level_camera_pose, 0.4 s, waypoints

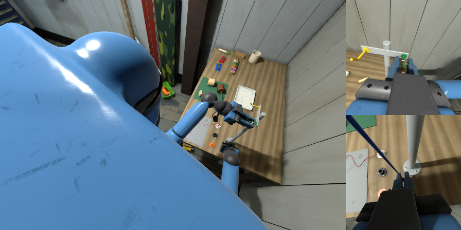R 367 860 271, 30 71 64, 91 0 -42, 9. L 362 552 271, 88 26 -41, -42 0 -91, 24. Base. Camera 919, 0 87 50, 100 0 0
R592715318530571564591500458009 L591638318588526459458500409024 B500500500

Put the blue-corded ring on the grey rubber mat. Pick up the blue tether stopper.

R591709319529571564591500458000 L587635319588526459458500409000
